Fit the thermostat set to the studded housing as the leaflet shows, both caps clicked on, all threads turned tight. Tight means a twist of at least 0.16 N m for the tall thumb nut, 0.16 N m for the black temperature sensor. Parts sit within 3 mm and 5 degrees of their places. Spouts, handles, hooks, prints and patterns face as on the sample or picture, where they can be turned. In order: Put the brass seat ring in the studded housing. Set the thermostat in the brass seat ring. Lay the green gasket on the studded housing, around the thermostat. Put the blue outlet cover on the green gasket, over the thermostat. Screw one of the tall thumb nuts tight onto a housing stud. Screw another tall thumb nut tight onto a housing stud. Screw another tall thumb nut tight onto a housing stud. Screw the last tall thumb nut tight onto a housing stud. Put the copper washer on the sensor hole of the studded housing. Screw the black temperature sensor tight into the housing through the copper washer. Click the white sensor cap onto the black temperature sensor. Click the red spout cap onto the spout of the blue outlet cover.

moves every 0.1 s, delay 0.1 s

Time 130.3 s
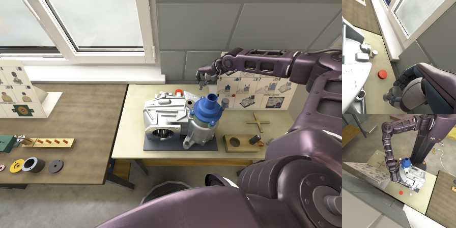C556 R539617373500600501434500575018t512524604i520555605m505555605r491536547l482535543e591549305 E480557

R495468472499480500500
R495469473500480500500
R494469473500480500500
R495469474499480500500
R495470474499480500500
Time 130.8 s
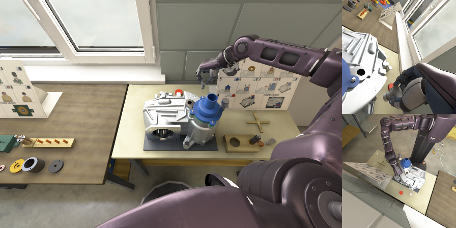C556 R537601359500600501412500547018t512524604i520555605m505555605r491536547l482535543e598547298 E480557

R495472473499480500500
R494479472499480500500
R494491472499480500500
R495500475499482500500
R496504481500486500500
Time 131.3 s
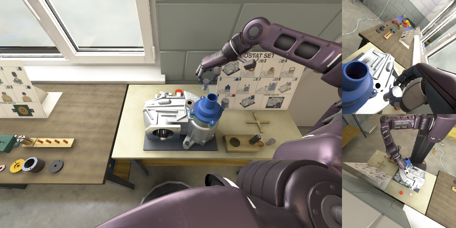C556 R535590346500600501401500514018t512524604i520555605m505555605r491536547l482535543e600546295 E480557

R497503488500492500500
R498501494
R499499498499499500500
hold
hold
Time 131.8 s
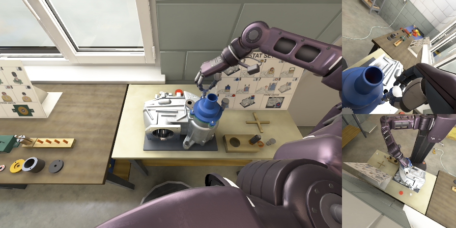C556 R534592340500600500400500500018t512524604i520555605m505555605r491536547l482535543e601547294 E480557

hold
hold
R499502499t501515495i499492498m500492497
R499505498t501516495
R499506498t501517494i499491497m500491497
R499505499
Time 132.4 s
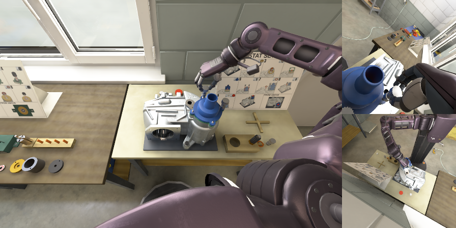C556 R534593340500600500400500500018t512525604i520555605m505555605r491536547l482535543e601547294 E480557

R499504499
R499504500
R499503500
R499502500
R498500500
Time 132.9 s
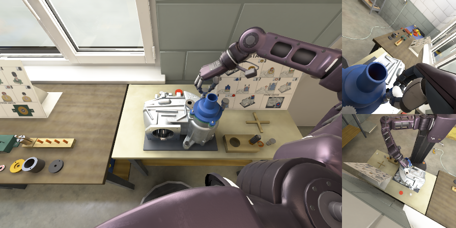C556 R534595340500600500400500500017t512524604i520554604m505554605r491536547l482535543e601548294 E480557

R498500500500502500500
R498500500500511500500
R498500500500521500500
R499500500501535500500
R499500500500545500500
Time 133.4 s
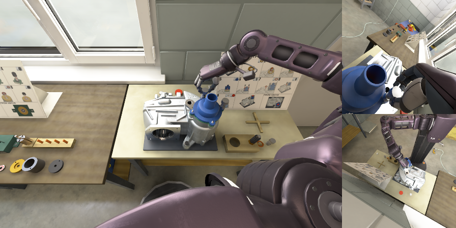C556 R534595340500600500401500514017t512523604i520553604m505553604r491536547l482535543e602548292 E480557

R499500499500551500500
R498501500500552500500
R498501500500553500500t503519494i498494498
R499500500500550501500
R499500500501542501500
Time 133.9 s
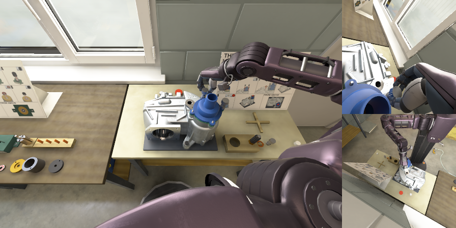C556 R534596340500600500446500584017t511524604i520553604m505554604r491536547l482535543e605549288 E480557

R499500500501531500500
R499500500500518499500
hold
hold
hold
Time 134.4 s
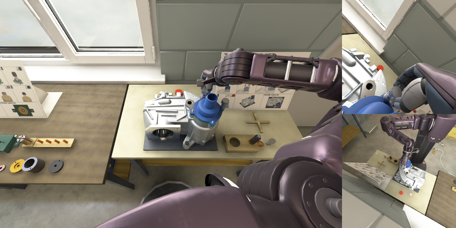C556 R534595340500600501490499599017t512524604i519554604m505554605r491536547l482535543e601548294 E480557

Rt501509498i500496500m500496499
R500500501499499500500t499500500i500499500m500499500
R507500504500496500500t500498500i500502500m500502500
R514501509500493500500t500496500i500504500m500504500
R512501516500493500500t499494499i500509500m500508500r500500501l500500501
R503500520500495500500t500494499i500506500m500507500r501497503l501498503
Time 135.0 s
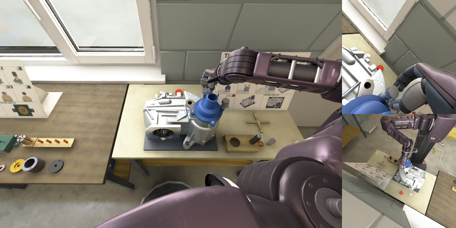C556 R537595342500600501484499599023t512520605i519556605m505555605r491536547l482535543e603549291 E480557

R493500512500496500500t500496500i500504500m500505500r500498505l500499503
R489500500500496500500r500499503l501499505
R491499490500496500500t501500501r500500502l500499504
R493499486500496500500r500500502
R489500487500496500500t506500501i501501501l500499502
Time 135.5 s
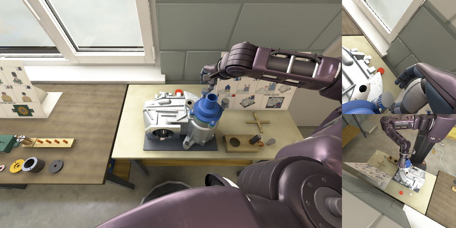C556 R535596346500600500476500597035t508515604i519562605m505563605r492534551l482533548e602549292 E480557

R485500492500496500500t506501500m501501500r500500502
R484500501500496500500r500500502
R486500508500496500500t505504500
R488500506500496500500r500500502
R490500499500496500500t501506499
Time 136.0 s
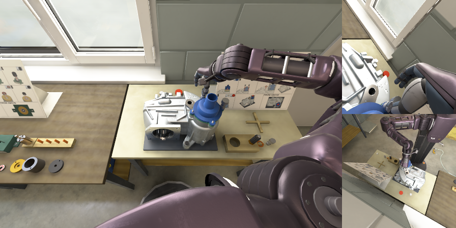C556 R530596344500600500469500595039t515512605i520563606m506564605r492534554l482532550e600548296 E480557

R498500489500496500500t499504499
R508500484500496500500t498500500
R522499494500496500500t497498500
R529499508500496500500
R519500519500496500500
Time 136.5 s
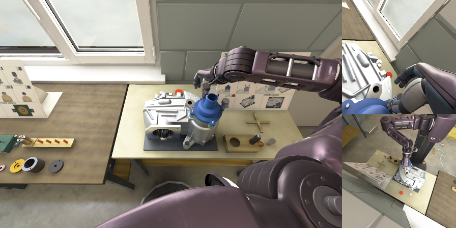C556 R532596341500600500462500593035t514516604i520563606m506564605r492534556l482532550e603549292 E480557

R502500521500496500500
R491500511500496499500
R490500498501496499500
R494500488501496500500
R497500485500496501500
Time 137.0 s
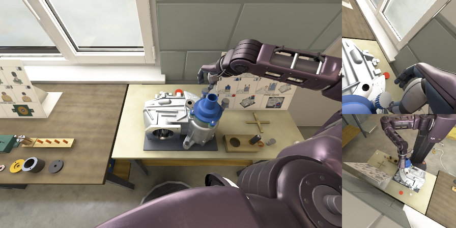C556 R535596347500600500456500590036t512515604i520563606m506564605r492534556l482532550e603549291 E480557

R492499486500496500500
R487499490500496500500t504499501
R484500498500496500500t504500501
R484500504500496500500t504502500
R487500503500496500500t503504500
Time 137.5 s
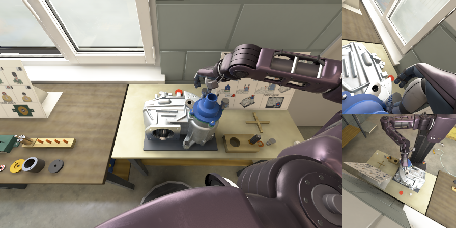C556 R530596342500600500449499586039t512512605i520563606m506564605r492534556l482532550e602549292 E480557

R490500498500496500500t501506500
R501500490500496500500t500504500
R511500487500496500500t498501500
R522499499500496500500
R526499515500496500500
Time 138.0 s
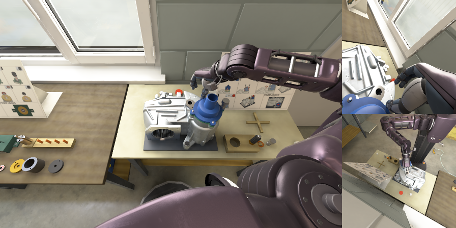C556 R529596340500600500443500582035t514516605i520563606m506564605r492534556l482532550e603549291 E480557

R514500523500496500500
R497501521500496500500
R489500509500496499500
R491500496500496499500
R496499487500496500500
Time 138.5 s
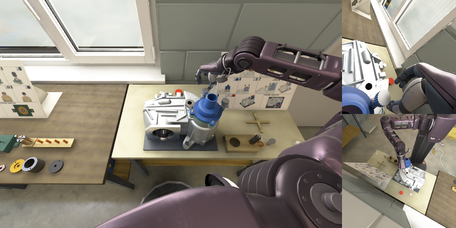C556 R534596348500600500437500578035t513516605i520563606m506564605r492534556l482532550e603550291 E480557

R499499484500496501500t502499500
R495499484500496500500t504499500
R490500487500496500500t504499500
R485500495500496500500t505500500
R484500501500496500500
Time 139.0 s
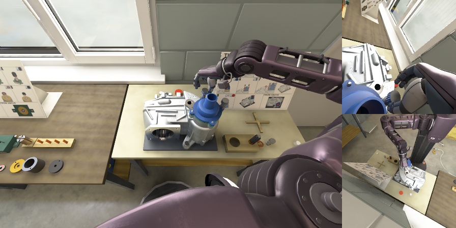C556 R531596342500600500432500573037t511513605i520563606m506564605r492534556l482532550e604550289 E480557

R486499500500496500500t503504499
R492500495500496500500
R503500490500496500500t499504499
R514500490500496500500t498501500
R522499505500496500500
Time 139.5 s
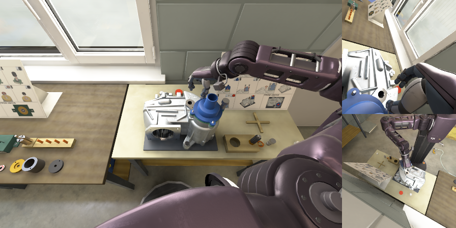C556 R527596340500600500427500568035t515516604i520563606m506564605r492534556l482532550e603550291 E480557

R521500521500496500500t498499501
R507500526500496500500
R492500520500496499500
R487500507500495499500
R492500494500496500500
